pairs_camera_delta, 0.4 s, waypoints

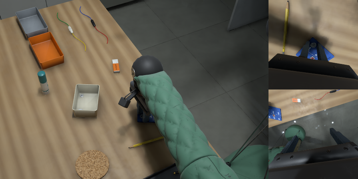R 45 -388 1121, -3 64 77, -42 -70 57, 110. L 29 82 1095, -3 64 76, -48 -68 55, 26. Camera 1689, 4 -64 -77

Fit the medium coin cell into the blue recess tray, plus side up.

R: rotation rx=+0.0 ry=-0.1 rz=+0.0 | L: position x=+2 y=-12 z=-14 rotation rx=+0.0 ry=-0.2 rz=+0.1
